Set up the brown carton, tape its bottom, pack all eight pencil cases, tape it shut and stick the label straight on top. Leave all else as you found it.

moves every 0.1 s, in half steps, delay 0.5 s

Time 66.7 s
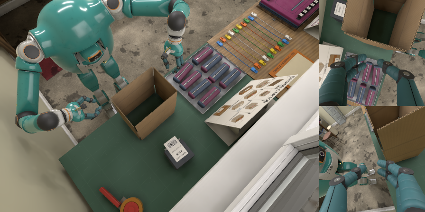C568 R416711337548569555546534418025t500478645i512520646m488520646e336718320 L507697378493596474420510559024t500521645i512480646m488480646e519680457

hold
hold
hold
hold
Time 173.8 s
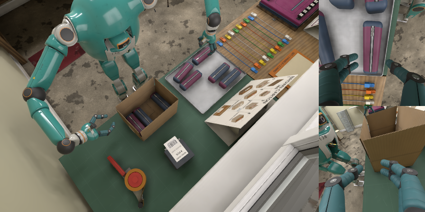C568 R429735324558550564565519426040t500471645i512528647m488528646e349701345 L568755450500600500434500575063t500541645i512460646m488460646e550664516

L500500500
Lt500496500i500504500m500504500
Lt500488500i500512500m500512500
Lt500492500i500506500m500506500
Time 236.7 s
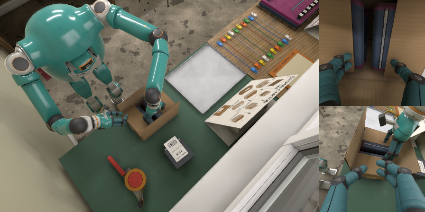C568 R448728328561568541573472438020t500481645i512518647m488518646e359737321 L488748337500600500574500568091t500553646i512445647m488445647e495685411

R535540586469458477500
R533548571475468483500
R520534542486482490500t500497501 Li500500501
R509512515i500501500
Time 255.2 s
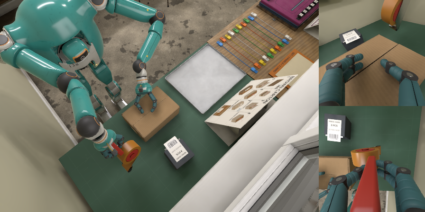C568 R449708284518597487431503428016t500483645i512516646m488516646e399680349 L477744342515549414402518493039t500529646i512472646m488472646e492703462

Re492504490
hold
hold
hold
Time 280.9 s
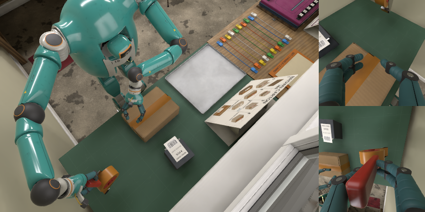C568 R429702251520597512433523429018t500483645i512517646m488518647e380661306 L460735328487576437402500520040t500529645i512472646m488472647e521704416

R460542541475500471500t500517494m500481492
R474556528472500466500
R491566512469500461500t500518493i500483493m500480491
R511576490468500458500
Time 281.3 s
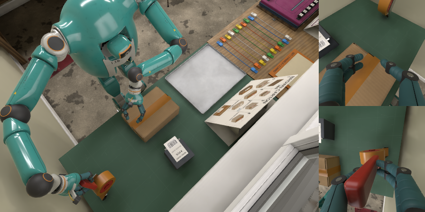C568 R419715250530596500435520426018t500482645i512517646m488518647e361668308 L460735328487576437402500520040t500529645i512472646m488472647e521704416

R531586469468500458500
R538586458470500463500
R540580457475500469500
R540572459475500471500
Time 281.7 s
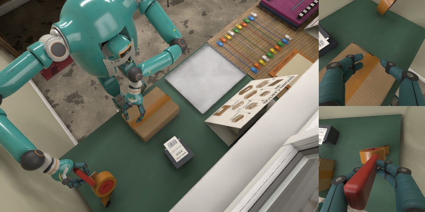C568 R413722256550583477440515422018t500483645i512517646m488518647e335661321 L460735328487576437402500520040t500529645i512472646m488472647e520704416

R537570462476502473500
R533570461479502476500
R533570463478500480500
R530572471478500480500
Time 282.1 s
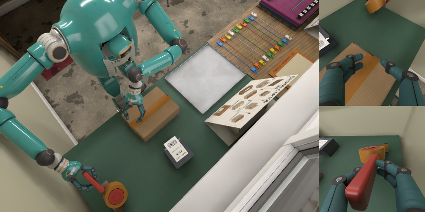C568 R420738249571557458444510418018t500482645i512516646m488518647e330674324 L460735327487577437402500520040t500529645i512472646m488472647e521704416

R526570478478502480500
R518562486482502481500
R512548495487500486500t500512496i500490497m500486495
R506526500493500494500t500503499i500497499m500497499
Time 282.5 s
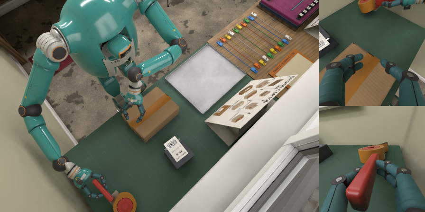C568 R427750242579536451445506416017t500482645i512516646m488518647e341713331 L460735328487576437402500520040t500529645i512472646m488472647e521704416

Rt500499500i500501500m500502500
Rt500498500i500502500m500504501
Rt500497500i500503500m500504500
Rt500495500i500504500m500506500
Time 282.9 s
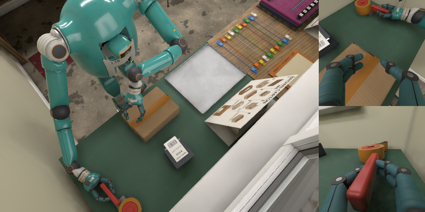C568 R433765236584511446446501416017t500482645i512516646m488517646e367731336 L460735328487576437402500520040t500529645i512472646m488472647e520704416

Rt500492500i500509500m500508500
Ri500507500
hold
Rt500498500i500502500
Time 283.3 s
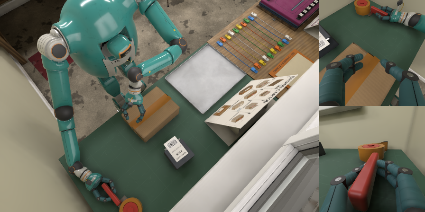C568 R433767236584509446446500416022t500480646i512519646m488519647e372731335 L460735328487576437402500520040t500529645i512472646m488472647e520704416

hold
hold
hold
hold
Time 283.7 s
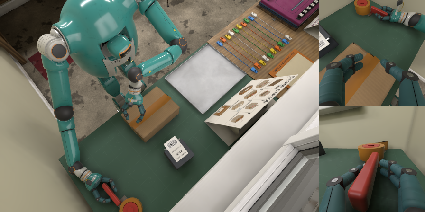C568 R433767236584510446446500416036t500473646i512526646m488527647e372731335 L460735328487576437402500520040t500529645i512472646m488472647e520704416

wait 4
R500498500
hold
R500498500
hold
hold
R491470504
R483440508
R480428513
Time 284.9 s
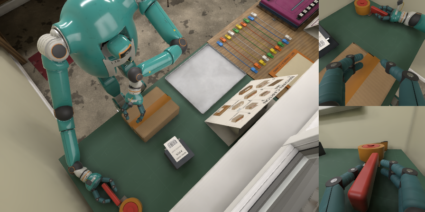C568 R433766236584510446446500416040t500471646i512528646m488528647e371731335 L460735328487576437402500520040t500529645i512472646m488472647e520704416

R489430510497500503500t500505500i500496500m500495500e435488510 L507498506
R535442486486500521500t500508500i500492500m500492500e465466474 L546484531505506497500
R582456464477500539500t500508498i500494499m500493499e504444439 L584472557507512496500
R591468468476500543500t500503500i500498500m500497500e519440435 L586468560507514498500
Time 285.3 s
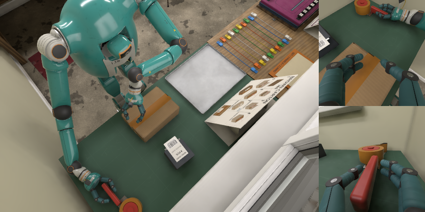C568 R432762237584510446446500416040t500471646i512528646m488528647e369732337 L460735327487576437402500520040t500529645i512472646m488472647e520704416

R575482483480500538500t500504500i500496500m500495500e518448447 L570476549507512498500
R567490491483498535500e521452454 L559478543507510498500
R565492497485496533500i500496500e526450455 L555480541507508498500
R563490504486494529500t500508498i500494499m500493498 L556480538505508497500
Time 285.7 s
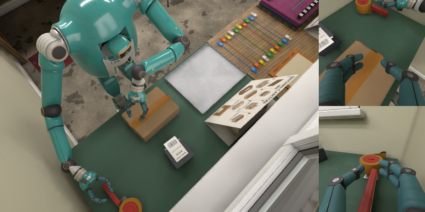C568 R436749236582516445446489416029t500477646i512523646m488523647e356729337 L466733332487578439403501523040t500529645i512472646m488472647e524703419

R561492510486494529500t500501500i500498500m500499500 L552482537505508497500
R560500514488496530500 L550484536505508497500
R568496518487496532500t500497501i500501501 L559478543505510497500
R588498534483492541500 L582472557507512498500
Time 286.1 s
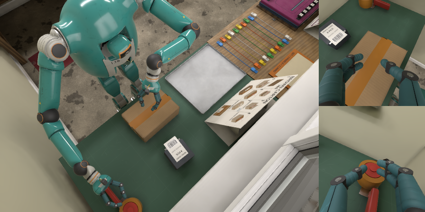C568 R452746232576530442454461420020t500481645i512519646m488518647e361717325 L481728343483581444405501531039t500529645i512472646m488472647e537696432

R605498550481488549500m500501500e583496493 L599466570509516498500
R607500565483486549500 L607462574509518498500
R601502572486486546500 L607462574509516496500
R595506579486484544500 L604462575509516496500
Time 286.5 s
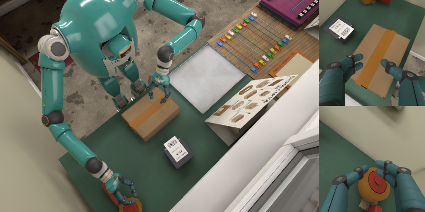C568 R466745234570540441468445423016t500483645i512516646m488516646e370714320 L493723351481583447407502537039t500529645i512472646m488472647e543690443

R592508584489484541500 L587468562509516498500
R589512588492484539500 L547484533
R586516589493484535500e588478519 L514496508
R581520592493484533500
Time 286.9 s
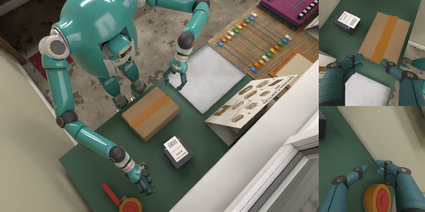C568 R484745244561553441493430429017t500482645i512517647m488517647e387714320 L511717365477586454411501546039t500529645i512472646m488472647e549682461

R564520579495488528500
R534512544498492514500
R509510515t500496502
R498508499t500494502
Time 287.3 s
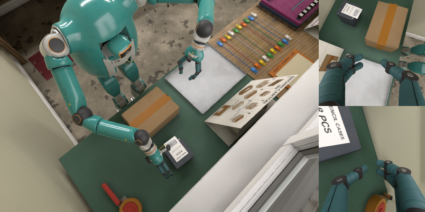C568 R504747262549565442523426436017t500482645i512517647m488517647e406711322 L529711377474588460416500555039t500529645i512472646m488472647e550675474

Rt500492503
Rt500490503 L500500500
Rt500489503
Rt500488503 L502498501
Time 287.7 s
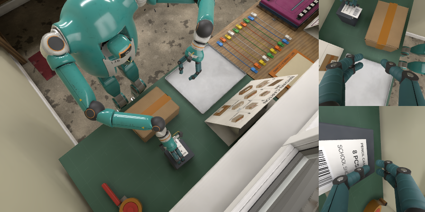C568 R517750277541571443543430443013t500487644i512517647m488517647e420708327 L529711377474588461416500555039t500529645i512472646m488472647e550675473

hold
Rt500488504
Rt500487504
Rt500486504
Rt500486504
Rt500485504 B495501500
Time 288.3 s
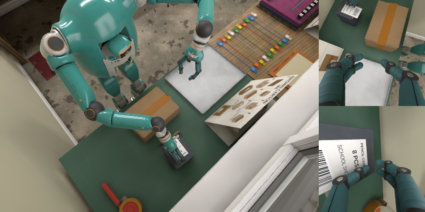C568 R517750277542571444543430443014t500486644i512517647m488517647e420708327 L529711377474588461416500555039t500529645i512472646m488472647e550675473

L501498498 B489503500
Rt500484504 B487504500
Rt500483504
hold
B500500500
B499500500
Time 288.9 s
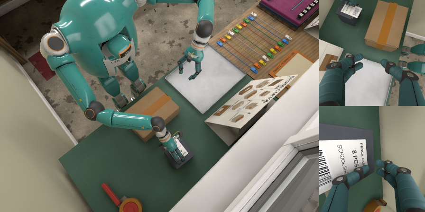C568 R517750278542571444543430443015t500485644i512517647m488517647e420707328 L529711378474588461416500555039t500529645i512472646m488472647e549675474

B497501500
Rt500486504 B496502500
B495502500
B495501500
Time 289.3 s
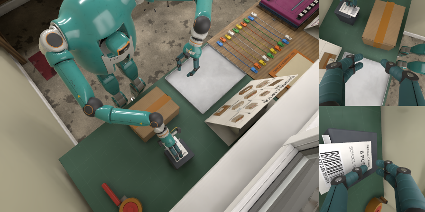C568 R515749282542571444543430443019t500481645i512517647m488517647e418707331 L527710381475588460416500555039t500529645i512472646m488472647e548675477

Rt500484504 B494501500
B493502501
B493502501
B492503500
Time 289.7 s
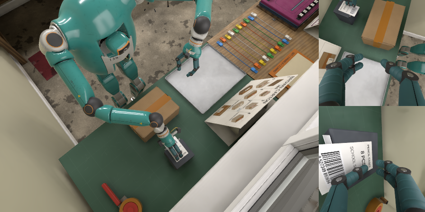C568 R515749282542571444543430443017t500483645i512517647m488517647e418707332 L527711382474588461416500555039t500529645i512472646m488472647e548675478

B491503500
B491503500
B491502500
R496516501 B491503500
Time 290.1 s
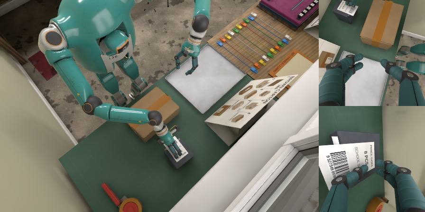C568 R514749284542571444543430443017t500483645i512517647m488517647e417707334 L525711384474588461416500555039t500529645i512472646m488472647e546675481

B490503500
B490503500
Rt500485503 B490503500
B490503500
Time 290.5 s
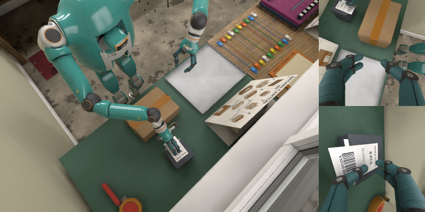C568 R513749288542571444543430443017t500483645i512517647m488517647e415707338 L524711388474588461416500554039t500529645i512472646m488472647e545675484

B489503500
B489503500
B490503501
B490503501
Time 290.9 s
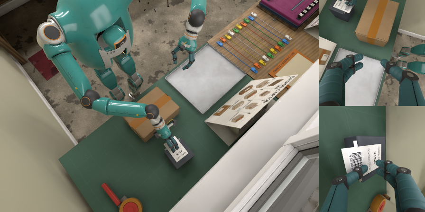C568 R510749293542571444543430443017t500483645i512517647m488517647e413707342 L522711393474588461416500554039t500529645i512472646m488472647e543675488

Rt500486503 B490503500
B491503500
Rt500487503 B491503500
B491503500
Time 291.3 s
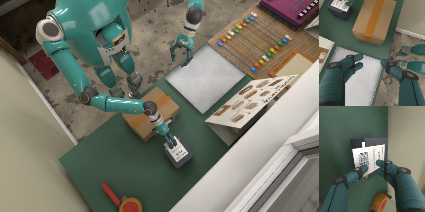C568 R508749297542571444543430443018t500482645i512517647m488517647e411707346 L519710397475588461416500554039t500529645i512472646m488472647e540675492

B492502500
Rt500502500 L500500500 B493502500
Rt500510498 B493502500
Rt500511498 B493502500
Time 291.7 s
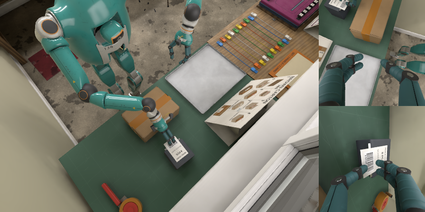C568 R507749301542571444543430443018t500482645i512517647m488517647e410707350 L518710401475588460416500554039t500529645i512472646m488472647e538675497

Rt500508498 B494502500
Rt500505498 B495501500
B496501500
B497501500
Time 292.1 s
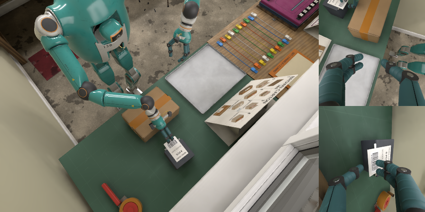C568 R505750304542572444543430443026t500474648i512517647m488517647e408708353 L516710404475588460416500554039t500529645i512472646m488472647e537675500

B497501500
Rt500499500
Rt500498501
Rt500497501
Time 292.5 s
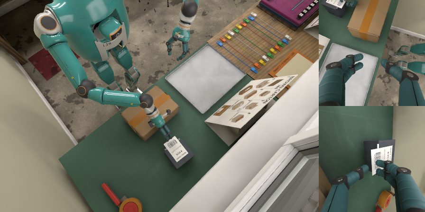C568 R503750307542572444543430443015t500484645i512517647m488517647e406708356 L515710406475588460416500554039t500529645i512472646m488472647e535675502

Rt500497501
Rt500497501
hold
hold
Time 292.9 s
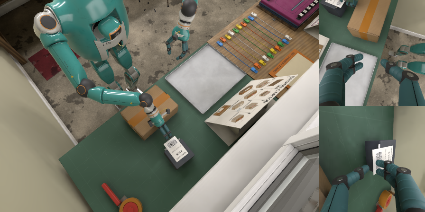C568 R503750308542572444543430442015t500485644i512517647m488517647e406708357 L514710407475588460416500554039t500529645i512472646m488472647e535675504

R509510490498500499500t500498500 L500500500
R518520480496502499500
R521516477
R516508479t500501500
R507502487
hold
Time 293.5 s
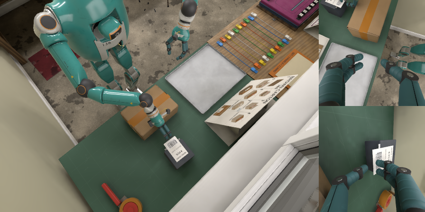C568 R503751307542572444543431442017t500482646i512517647m488517647e406708357 L515711407475588460416500554039t500529645i512472646m488472647e535675504

R500500500
Rt500505500i500495500m500496500
Rm500495500
Rt500506500i500494500m500495500
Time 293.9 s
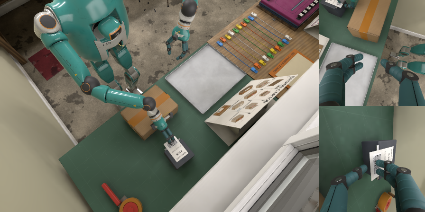C568 R507754303541571443542430443019t500481646i512517647m488517647e412705360 L515710407475588460416500554039t500529645i512472646m488472647e535675504

Rt500505500i500494500m500495500
Rt500505500i500494500m500495500
Rt500506500i500499500m500495500
Rt500507499i500499499m500497500
Rt500507497i500493497m500495498
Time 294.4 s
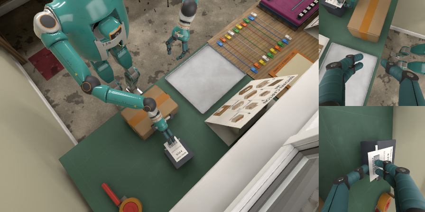C568 R507754302542571443542429443012t500485646i512514647m488514647e412705360 L515710407475588460416500554039t500529645i512472646m488472647e535675504

hold
Rm500494497
hold
hold
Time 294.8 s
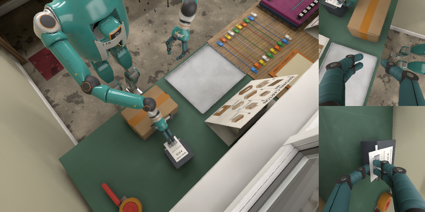C568 R507753303542571443542429443005t500489647i512510648m488510647e412705360 L514710407475588460416500554039t500529645i512472646m488472647e535675504

Rt500506497
Rt500507497i500493498m500494498
Rt500508496m500494497
Ri500492497m500493497
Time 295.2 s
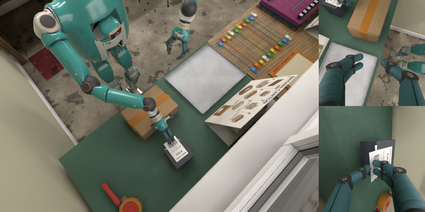C568 R507753303542570443542429443002t500490646i512510647m488510647e412705360 L514710407475588460416500554039t500529645i512472646m488472647e535675504

Rt500509496m500492497
Rt500509496i500491497m500492497
Rt500510495i500490496m500491496
R498502501
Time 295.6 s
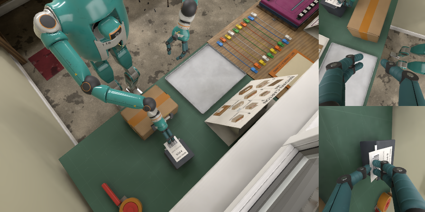C568 R507753302542570443542429443002t500490646i512509647m488509647e412705360 L514711407475588461416500554039t500529645i512472646m488472647e535675504

R494484509502500501500t500512494i500489495m500490495
R487460517
R490422516t500511494i500488495m500489495
R495394503
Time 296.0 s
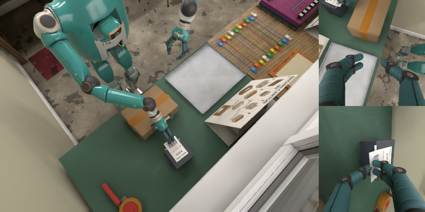C568 R507753302542570443542429443001t500491645i512509647m488509646e412705360 L514711407475588461416500554039t500529645i512472646m488472647e535675504

R501384498t500511495i500489496m500489496
R502392499t500512494i500488495e506448479
R502432499t500513493m500488495
R500478500t500515492i500487494m500488494
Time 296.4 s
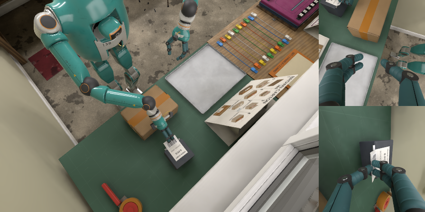C568 R506751303542571443542429443000t500494644i512507646m488507645e409706358 L515711407474588461416500554039t500529645i512472646m488472647e535675504

hold
Rt500516491i500486493m500486493
R501498498
Rt500518490i500485492
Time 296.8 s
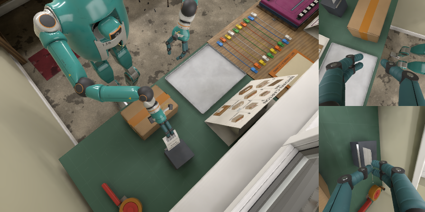C568 R505725305542571443542429443000t500494644i512506646m488506645e409697353 L515710407475588460416500554039t500529645i512472646m488472647e535675504

Ri500484492m500485493
R501500498t500519489m500484492
hold
Rt500520488i500483491m500483491
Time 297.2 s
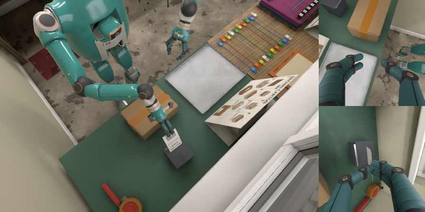C568 R505723305542571443542429443000t500494644i512506646m488506645e409695352 L515711407475588461416500554039t500529645i512472646m488472647e535675504

hold
Rt500522487i500481490m500482490
R488500513501486498500
R468498535499460496500t500523486i500480490m500481490
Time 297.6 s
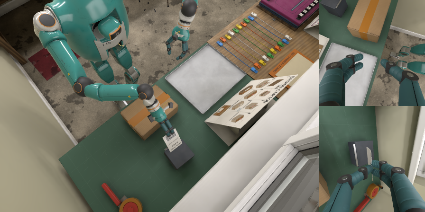C568 R505722304542571443542429443000t500494644i512506646m488506645e409695352 L514710407475588460416500554039t500529645i512472646m488472647e535675504

R452496549498444493500
R446494556498438491500t500524485i500479489m500480489
R447494558500436494500
R450494557500436494500
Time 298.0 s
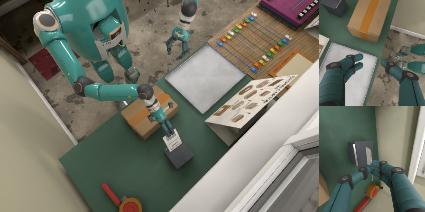C568 R505722305543571444542429443000t500494644i512506646m488506645e409695352 L515711407475588460416500554039t500529645i512472646m488472647e535675504

R452494556500436492500 L487510480498504499500
R451496553500436492500 L463526443494512498500
R451496553500434494500 L448538416490516497500
R453496554500434494500 L443542409488518497500
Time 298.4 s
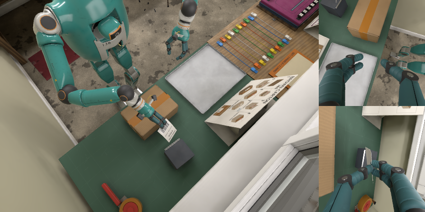C568 R497721314563568461556427462000t500494644i512505646m488506645e390702346 L514710407475588460416500554039t500529645i512472646m488472647e535675504

R455494554500436492500 L443542410488518497500
R454494556500436492500 L442542412488518497500
R454494556500436494500 L442542412488516499500
R456496557500436494500 L443540410488516499500
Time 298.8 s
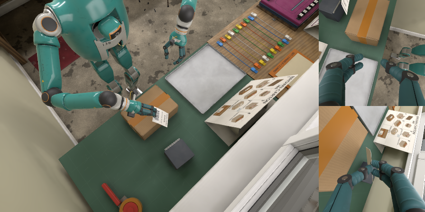C568 R487720328576564495564423491000t500494644i512505646m488506645e371702343 L511713402473588460418501558039t500529645i512472646m488472647e535678498

R466498543500448494500 L456532431492514498500
R484498521501474496500 L478516467
hold
hold
